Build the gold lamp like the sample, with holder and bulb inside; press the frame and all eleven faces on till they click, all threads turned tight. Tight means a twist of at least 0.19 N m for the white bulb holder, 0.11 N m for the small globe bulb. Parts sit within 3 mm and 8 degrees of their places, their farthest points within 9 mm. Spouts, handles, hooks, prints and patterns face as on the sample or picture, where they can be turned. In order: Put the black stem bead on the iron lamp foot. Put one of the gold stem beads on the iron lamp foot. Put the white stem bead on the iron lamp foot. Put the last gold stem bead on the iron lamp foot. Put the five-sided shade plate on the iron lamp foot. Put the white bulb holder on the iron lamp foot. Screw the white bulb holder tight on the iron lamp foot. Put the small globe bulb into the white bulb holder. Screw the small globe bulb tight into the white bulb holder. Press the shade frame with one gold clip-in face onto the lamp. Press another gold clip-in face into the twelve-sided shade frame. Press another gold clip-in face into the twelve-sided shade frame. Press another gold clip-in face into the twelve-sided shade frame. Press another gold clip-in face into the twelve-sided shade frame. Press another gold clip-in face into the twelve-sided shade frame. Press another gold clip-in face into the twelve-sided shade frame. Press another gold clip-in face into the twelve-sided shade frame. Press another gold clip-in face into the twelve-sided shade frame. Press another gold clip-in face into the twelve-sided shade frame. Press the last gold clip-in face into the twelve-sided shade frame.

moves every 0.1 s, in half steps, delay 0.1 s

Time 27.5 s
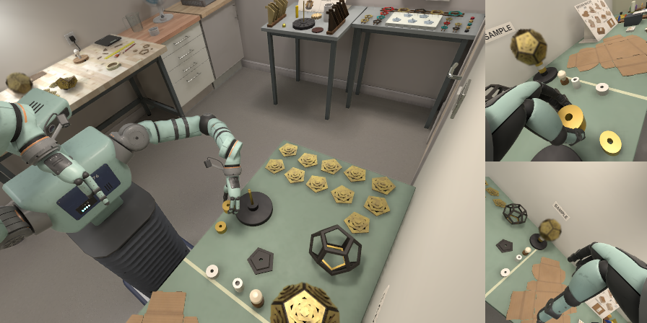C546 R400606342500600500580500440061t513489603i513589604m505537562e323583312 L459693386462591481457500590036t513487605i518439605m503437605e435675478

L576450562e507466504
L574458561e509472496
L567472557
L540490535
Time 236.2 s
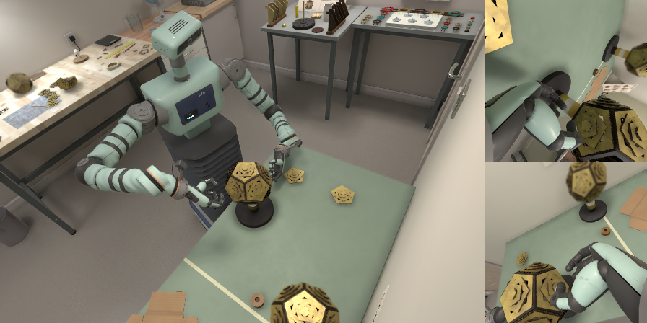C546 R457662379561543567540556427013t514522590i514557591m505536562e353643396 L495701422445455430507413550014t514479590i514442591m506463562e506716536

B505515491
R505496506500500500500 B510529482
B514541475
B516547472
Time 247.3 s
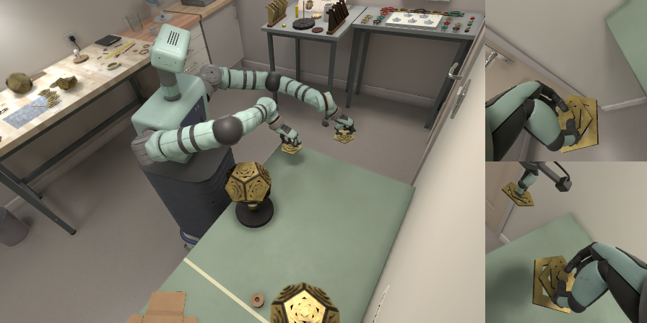C546 R520702457500600500584500446008t514524590i515553592m505537556e468629409 L582717480500600500401500510008t514476591i515448592m506463556e510674541

hold
hold
hold
R495488494 L489492495498502499500
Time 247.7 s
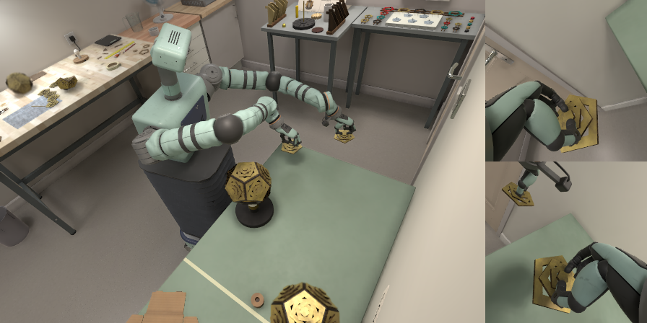C546 R520702458500600500584500446008t514524590i515553592m505537556e468629409 L582718481500600500401500511008t514476591i515448592m506463556e510673541

R494476492 L479490492496502499500
R492448485 L457480483490506497500
R487420473 L434470470482512497500
R483400464 L421464464474516497500
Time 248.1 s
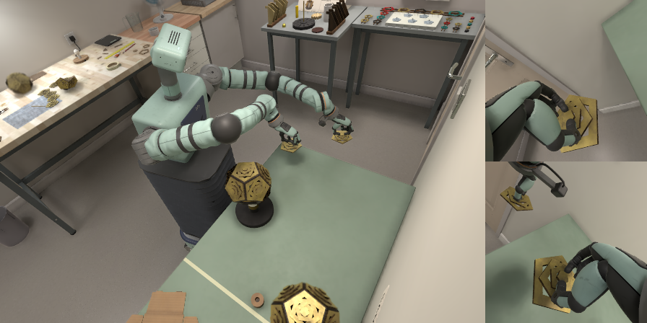C546 R520697456500600500584500446008t514524590i515553592m505537556e466625407 L578716479501600496401502513008t514476591i515448592m506463556e509674544

R481390459 L415462463468520495500
R482388455505506504500 L417464463462522495500
R482392453511512505500 L422468467457524496500
R483398451517520507500e460468453 L428470469456524495500t501496499i500503499
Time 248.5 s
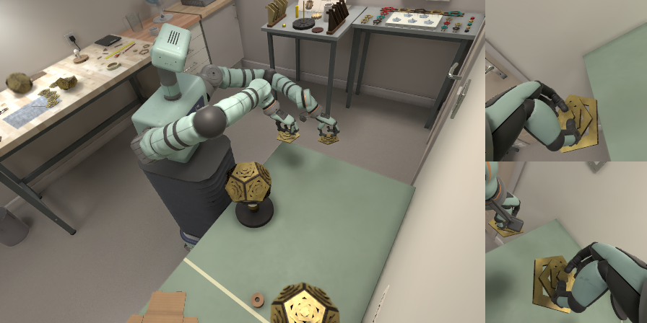C546 R516674448500600502583501445008t514524590i515553592m505537556e458610398 L560708470503596473404510526008t514476591i515448592m506463556e504677555

R483404451524528511500 L430472469454524493500
R482410449530530513500 L430472469454522493500
R480416448532532511500 L428470469454522493500
R480424448533534508500 L425468466454520493500
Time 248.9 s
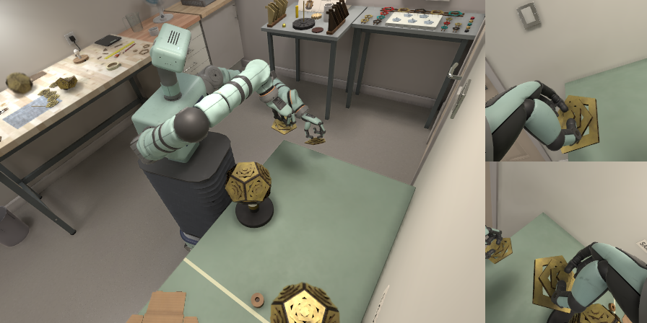C546 R513652438495598520571518432008t514524590i515553592m505537556e448604388 L545702463500581442410526536007t515475591i515448592m506463556e496685565

R479430450536534506500 L419468462456516493500
R477436450540534507500 L414466458460514493500
R478442448540534505500 L411464455465512492500
R478448446541532502500 L408462452471510494500
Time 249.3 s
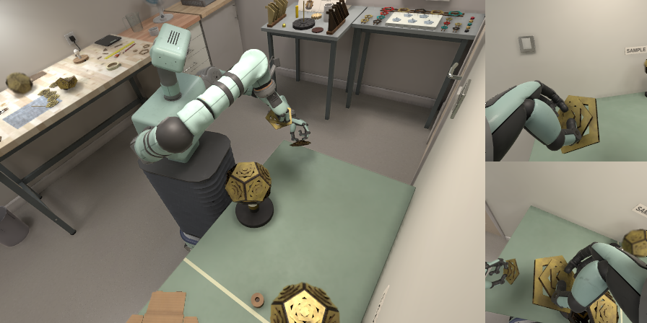C546 R508637427498588548550542424008t514524590i515553592m505537556e440603378 L528694454495559420417542536007t515475591i515448592m506463556e487698565

R474452445544532500500 L404458451478506496500
R471458442546530499500 L402458451486504498500
R472462440547526495500 L402458449
R468470437548524493500 L403456447
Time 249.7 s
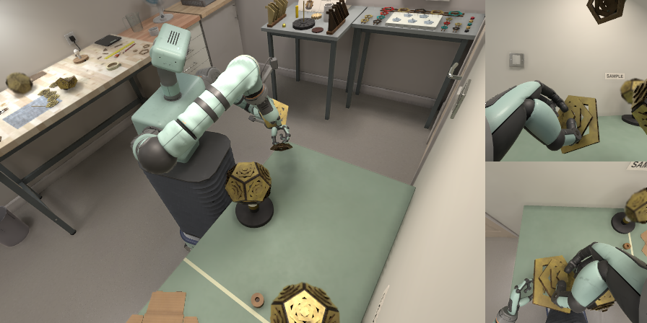C546 R504626416513567573532567433008t514524590i515553592m505537556e429608365 L507685443493545411420551532007t515475591i515448592m506463556e477713553

R468480432548520493500 L405456447e478530404
R466494430550514492500 L409460448e474522403
R464508429551510490500 L416464451e483510410
R464526431549504489500 L442476462e506494443
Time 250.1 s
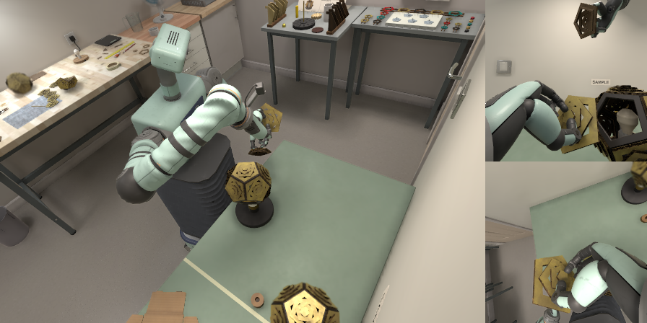C546 R498621401529534589528586458008t514524590i515553592m505537556e414618353 L486677431493545411420551532007t515475591i515448592m506463556e470721531

R465542434549498489500 L469490476e520488475
R470554439546492491500 L488496492e517492492
R472566446543488494500
R471578450541484495500 L501498504
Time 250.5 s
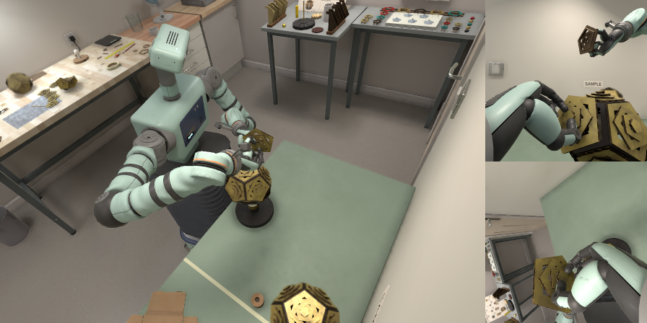C546 R490629386530496595535593492008t514524590i515553592m505537556e397630346 L477674425493545411420551532007t515475591i515448592m506463556e472720523

R472586454537482496500
R473592457532480497500
R473598463527480500500
R475604470523482500500
